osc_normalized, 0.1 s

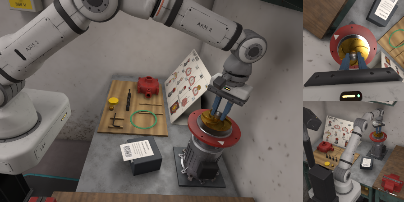R 733 48 282, 0 1 -100, -78 62 0, 22. Base. Camera 507 -429 637, 1 82 -58, 99 7 11

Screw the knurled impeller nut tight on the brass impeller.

[0.000, 0.000, 0.000, 0.004, 0.007, -0.170, 0.32, 0.000, 0.000, 0.000]
